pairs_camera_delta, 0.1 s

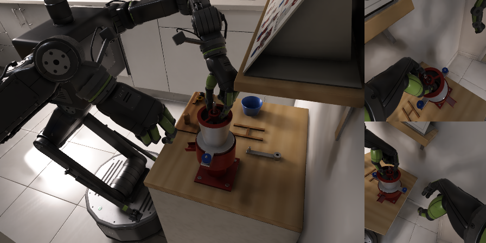R -57 24 518, 16 60 79, 93 18 -33, 36, tips 15 21 124, 24 72 125, 6 72 125, -10 40 66, -22 39 60. L 90 -28 653, -13 83 54, -63 -49 60, 17, tips 16 -24 125, 16 -67 126, 6 -45 63, -10 -43 56, -22 -42 51. Base. Camera 686, -10 -73 -68

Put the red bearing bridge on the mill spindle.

R: position x=+0 y=+0 z=+0 thumb thumb_x=+0 thumb_y=-1 thumb_z=+0 index index_x=+0 index_y=+1 index_z=+0 middle middle_x=+0 middle_y=+0 middle_z=+0 ring ring_x=+0 ring_y=+0 ring_z=+0 little little_x=+0 little_y=+0 little_z=+0 | L: position x=+0 y=+0 z=+1 rotation rx=+0.2 ry=-0.1 rz=+0.1 grip=+7 thumb thumb_x=+0 thumb_y=+6 thumb_z=+0 index index_x=+1 index_y=-7 index_z=+0 middle middle_x=+0 middle_y=+0 middle_z=+3 ring ring_x=+0 ring_y=+1 ring_z=+1 little little_x=+1 little_y=+1 little_z=+0 | base forward=+0 left=+0 turn_left=+0.0
